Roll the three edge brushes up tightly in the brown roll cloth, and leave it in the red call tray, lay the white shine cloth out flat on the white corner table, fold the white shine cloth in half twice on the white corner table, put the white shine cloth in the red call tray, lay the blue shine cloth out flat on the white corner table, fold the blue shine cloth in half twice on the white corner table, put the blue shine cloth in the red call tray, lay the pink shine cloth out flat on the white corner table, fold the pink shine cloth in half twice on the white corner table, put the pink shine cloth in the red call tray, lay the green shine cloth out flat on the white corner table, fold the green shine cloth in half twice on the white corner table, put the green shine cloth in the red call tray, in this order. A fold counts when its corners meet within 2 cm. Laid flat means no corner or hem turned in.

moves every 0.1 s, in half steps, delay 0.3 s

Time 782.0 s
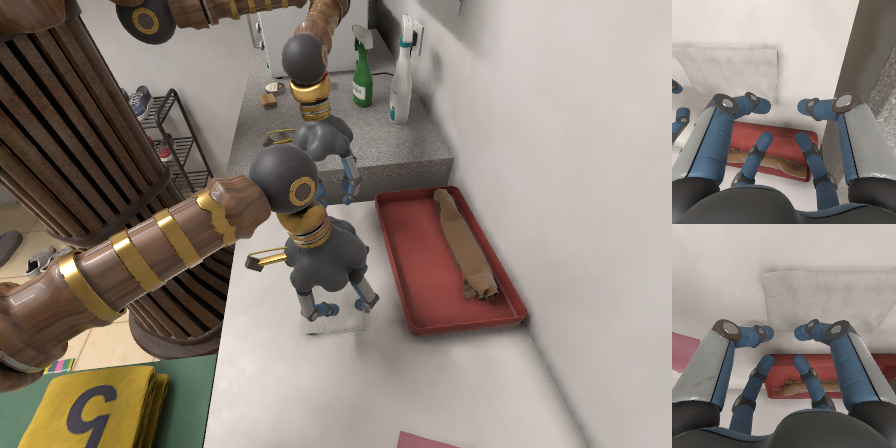C547 R500625323524597502561483577046t500468679i533500679m500533679r466500679e399557260 L495618382514597479424524561060t500540678i540500679m500461679r461500679e489539501

R488516545501500492500t500505498i493500497m500493497r507500497 L497490512494500498500
R487516541502500494500t500499501i501500501m500501501r500500501 L499490512494500498500
R489516535500500494500 L499490512494500498500
R492516529500500496500 L497490510494500498500
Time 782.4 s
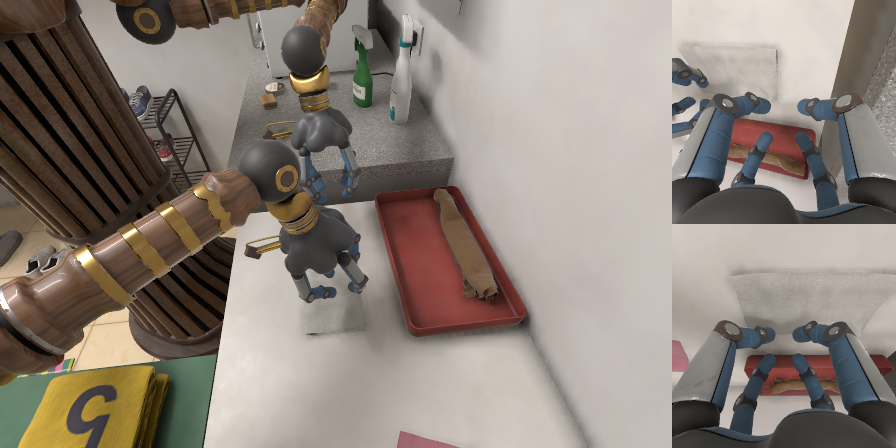C547 R498629333530595503560479577041t500470678i530500678m500531678r469500678e399562261 L495615385514596475424527560060t500540678i540500679m500461679r461500679e488540507

R496514520 L497492510494500500500
R497516512502500498500t500499500 L497494508
R496516506e502508504 L498496506498500500500
R496518504500500500500
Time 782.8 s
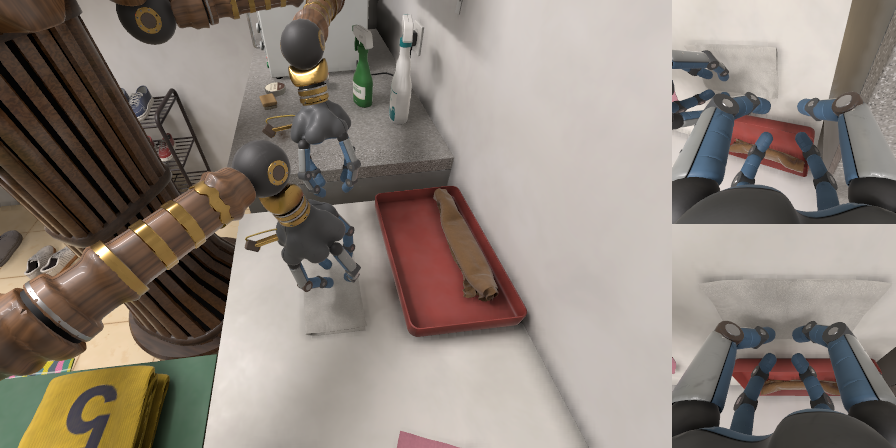C547 R496633340534594503560477577043t500469679i531500679m500531679r469500679e401566263 L495613387515594470425530558060t500540678i540500679m500461679r461500679e486541512

R498516504
R498516504
R498516502
R498512502
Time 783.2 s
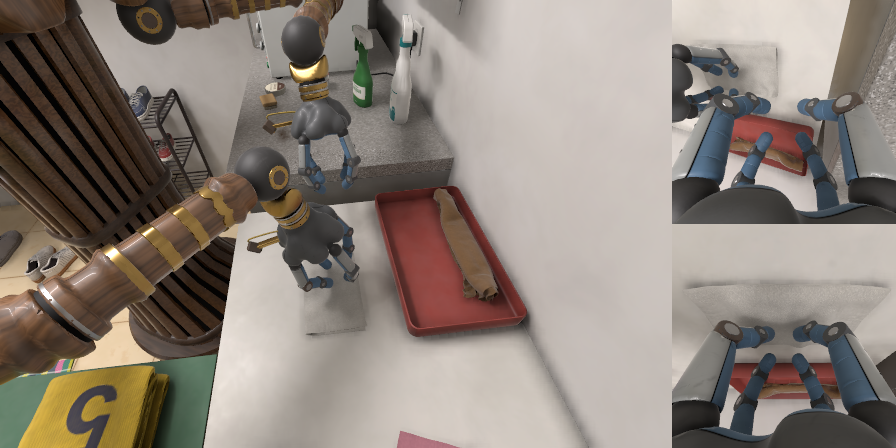C547 R496637341534594503559476577044t500468679i531500679m500532679r469500679e401567263 L495613388515594469425531558060t500540678i540500679m500461679r461500679e485541514

R498508502
hold
hold
hold
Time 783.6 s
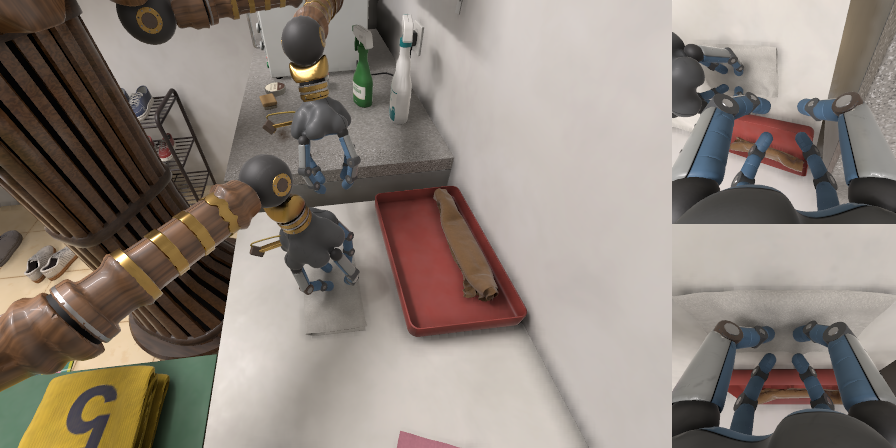C547 R496640342534594503559476577044t500468679i531500679m500532679r469500679e401570264 L495613388515594469425531558060t500540678i540500679m500461679r461500679e485541514

hold
hold
R498498498 L496498500
hold
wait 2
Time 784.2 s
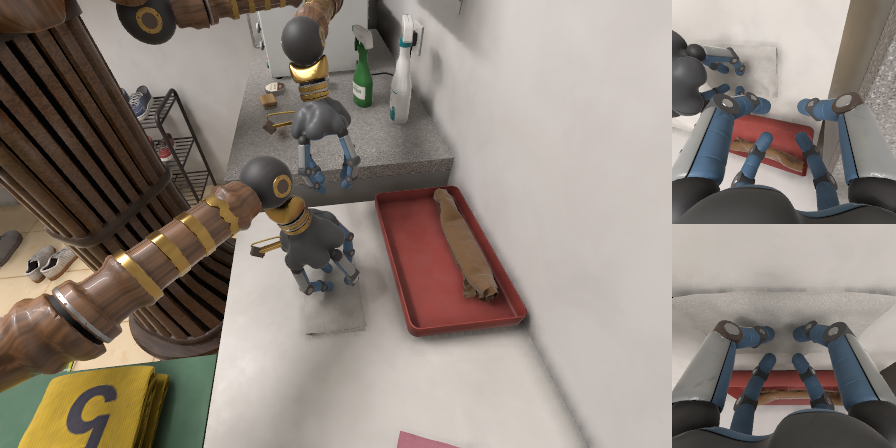C547 R496640342534594503559476577044t500468679i531500679m500532679r469500679e401570264 L495613388515594469425531558060t500540678i540500679m500461679r461500679e485541514

hold
R498500500
R498502500 L498498500
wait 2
R500500502
R500502502
